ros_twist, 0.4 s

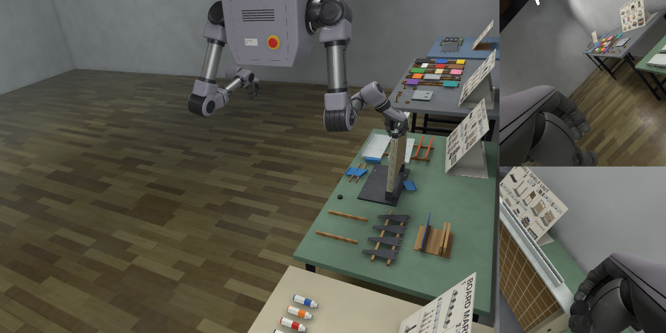R 298 -403 342, 0 1 -100, 37 -93 0, 17, tips 15 30 124, 22 62 126, 5 63 125, -12 42 56, -28 39 52. L 350 306 435, 26 11 -96, -96 12 -24, 25, tips 15 -27 124, 22 -67 125, 5 -66 125, -11 -40 66, -27 -38 59. Base. Camera -1293 -675 1095, 73 47 -49, 49 -87 -10

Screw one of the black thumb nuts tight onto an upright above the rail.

right_twist: {linear: {x: -0.001, y: 0.001, z: 0.000}, angular: {x: 0.00, y: 0.00, z: -1.71}}
right_gripper: {position: 0.003}
right_thumb: {thumb_x: -0.004, thumb_y: -0.023, thumb_z: 0.008}
right_index: {index_x: 0.003, index_y: 0.011, index_z: 0.004}
right_middle: {middle_x: 0.000, middle_y: 0.011, middle_z: 0.006}
right_ring: {ring_x: 0.000, ring_y: 0.000, ring_z: 0.000}
right_little: {little_x: -0.001, little_y: 0.002, little_z: -0.002}
left_twist: {linear: {x: 0.000, y: 0.000, z: 0.000}, angular: {x: 0.00, y: 0.00, z: 0.00}}
left_gripper: {position: 0.025}
left_thumb: {thumb_x: 0.000, thumb_y: 0.000, thumb_z: 0.000}
left_index: {index_x: 0.000, index_y: 0.000, index_z: 0.000}
left_middle: {middle_x: 0.000, middle_y: 0.000, middle_z: 0.000}
left_ring: {ring_x: 0.000, ring_y: 0.000, ring_z: 0.000}
left_little: {little_x: 0.000, little_y: 0.000, little_z: 0.000}
cmd_vel: {linear: {x: 0.000, y: 0.000}, angular: {z: 0.000}}
